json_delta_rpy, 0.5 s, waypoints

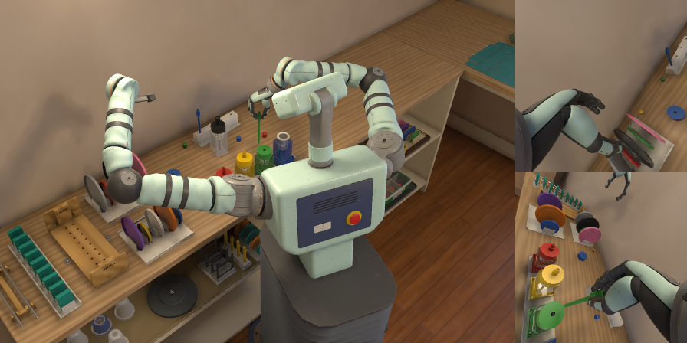R 467 27 258, 0 1 -100, 48 88 0, 8, tips 14 28 105, 20 47 105, 5 49 106. L 485 460 341, 0 0 -100, -99 -14 0, 60, tips 13 -3 104, 20 -75 105, 6 -76 105. Base. Camera -902 561 1361, 68 -26 -68, -36 -93 0

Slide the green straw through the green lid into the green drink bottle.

{"right": {"position": {"x": -20.6, "y": -10.4, "z": -18.8}, "rotation": {"roll": -0.3, "pitch": -0.4, "yaw": -0.1}, "grip": 0.00, "thumb": {"thumb_x": 1.0, "thumb_y": 8.6, "thumb_z": -2.6}, "index": {"index_x": -1.1, "index_y": -4.4, "index_z": -1.7}, "middle": {"middle_x": -0.2, "middle_y": -3.8, "middle_z": -1.8}}, "left": {"position": {"x": -0.1, "y": -0.4, "z": 0.2}, "thumb": {"thumb_x": 0.1, "thumb_y": 0.3, "thumb_z": 0.1}, "index": {"index_x": 0.0, "index_y": -0.2, "index_z": 0.0}, "middle": {"middle_x": 0.0, "middle_y": -0.5, "middle_z": 0.0}}}
